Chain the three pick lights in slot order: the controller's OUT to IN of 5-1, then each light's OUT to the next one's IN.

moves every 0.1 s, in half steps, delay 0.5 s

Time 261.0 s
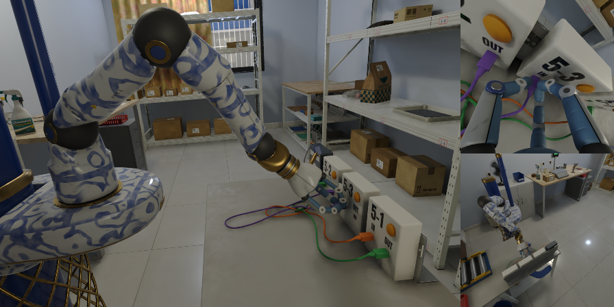C519 R562594408576565493503486401006t500482645i505506646m496507642e473492379

Rt500499500i500501500m500500501
Rt500499500i501501500m499500500
Rt500499499m498500499
Rt500499500i500501499m498500500
Rt500495500i505503499m493503501
Rt500491501i512506500m487504503
Rt500493501i512505500m486504503
Rt500497500i509503500m490502502
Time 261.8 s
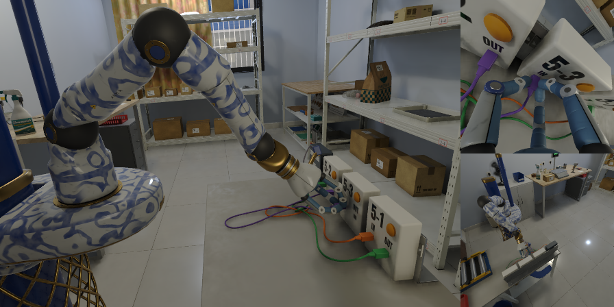C519 R562594408576565493503486401011t500479646i508507647m495509643e472492379

Rt500502500i508502501
Rt500503500i508502502m498500501
Rt500503500i508502502
Ri509502502
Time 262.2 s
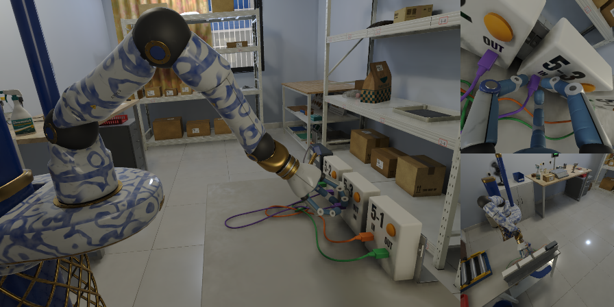C519 R562594408576565493503486401029t500472646i515511646m484512645e472492379

Ri510502503
R500500500i510502503
R498498500i511502504
R494490501e493494495
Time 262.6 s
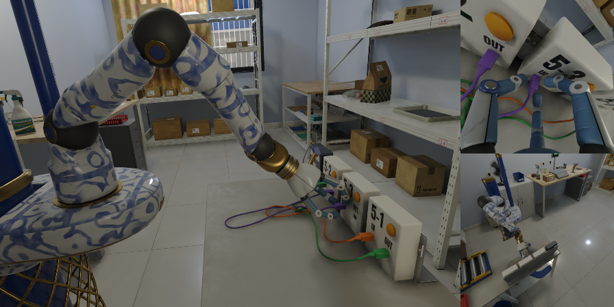C519 R561594408576565493503486401032t500475646i518512645m479513647e472492379

R488478501i510503503
R474468501i509502502
R460462502t500497501i509503501m497502500
R444454505506504501500t500495501i501502499m495503500
R435446510512508503500t500497500i496500498m497502500
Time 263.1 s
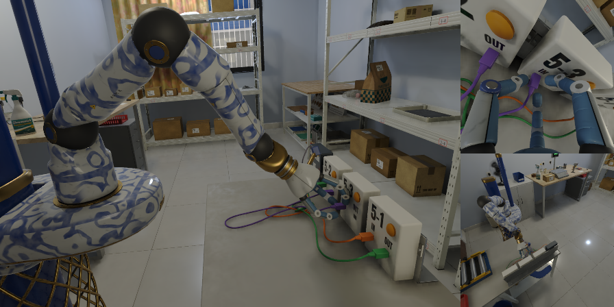C519 R560593408576565493502486401034t500475646i521512647m479513647e472491379

R425444513519510506500t500493500i499502498m494503500
R423444514521512506500t500498500i498500499m498501500
R423444514521512506500t500493500i504503500m494503500e425434509
R429448515523512508500t500498500i502501500m498501500e425440513
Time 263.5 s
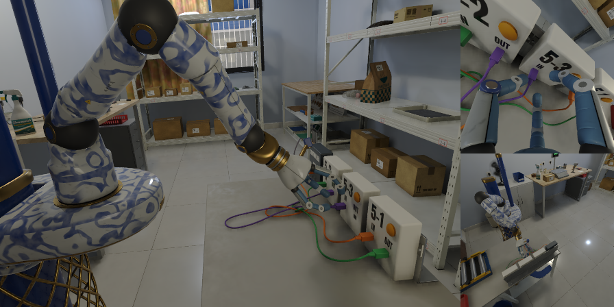C519 R553586409576565493502488401043t500472647i531515648m476514647e465483378

R445460511523512508500t500493500i506504500m494504500e433452515
R462472506521512508500t500490500i510506500m490506500
R476480502521510506500t500485500i514508500m486508500
R486486501519510506500t500487500i512507500m488507500
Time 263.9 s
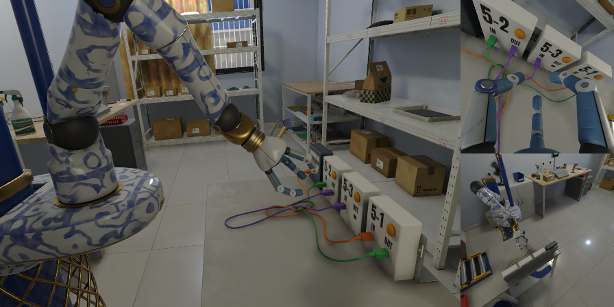C519 R535573412572569497493503400051t500466647i529516647m471517647e451469380

R494494499
R500498500504502502500
hold
hold
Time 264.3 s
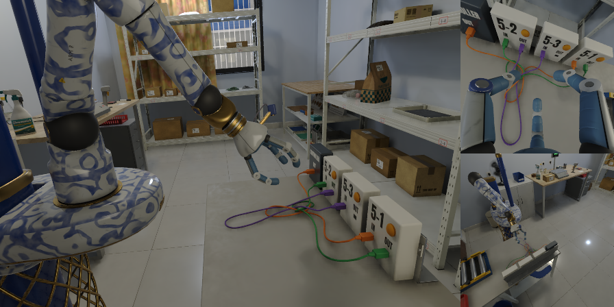C519 R527567413569572502485516402072t500456647i538522647m462522647e439461382

hold
hold
hold
hold
